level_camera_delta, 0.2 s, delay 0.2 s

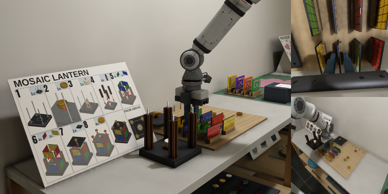R 154 369 1090, 0 100 0, 74 0 -67, 18. Camera 423, -1 24 97, 100 2 0

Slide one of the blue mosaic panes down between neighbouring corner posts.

R500501501500500500482
